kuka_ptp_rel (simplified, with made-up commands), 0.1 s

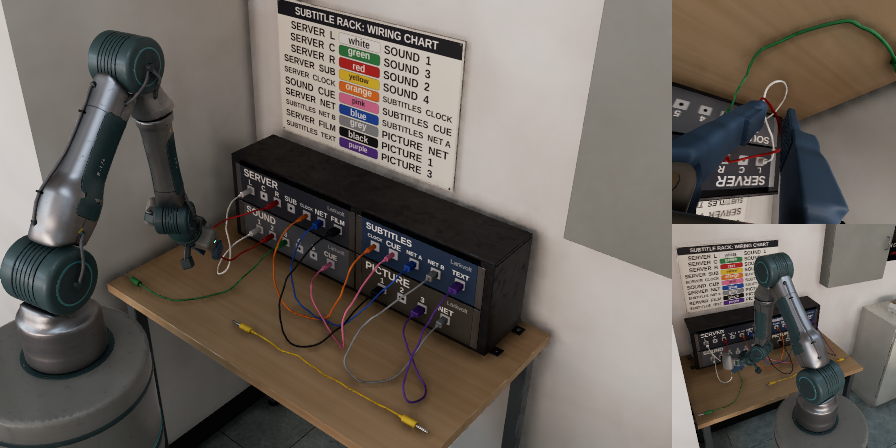R joints 2 35 140 -23 -37 16, 526 43 132, 63 21 -75, -16 98 15, 23. Torso joints 232. Base. Camera -738 -980 1170, 76 40 -52, 46 -89 -1

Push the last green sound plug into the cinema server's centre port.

PTP_REL {A1 -0.17, A2 0.28, A3 0.18, A4 -3.52, A5 -0.97, A6 -0.16}
